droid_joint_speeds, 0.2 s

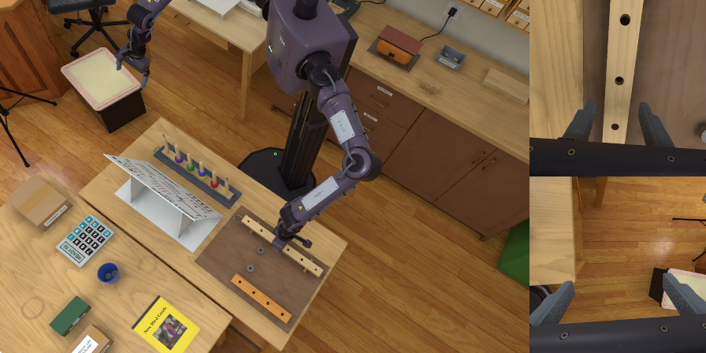R joints 96 44 -108 80 -62 -7 -92, 633 -282 1112, 34 -3 -94, 57 -79 24, 110. L joints 77 88 -125 90 -42 0 34, 287 537 910, 0 0 -100, 85 53 -1, 52. Torso joints 922. Base. Camera 641 887 2326, -25 -40 -88, -92 38 9

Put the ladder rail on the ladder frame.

[0.00, 0.01, 0.00, 0.01, 0.00, 0.00, 0.00, 0.00, -0.18, -0.19, -0.09, -0.17, 0.27, 0.07, 0.08, 0.53, 0.000, 0.000, 0.000, 0.00]
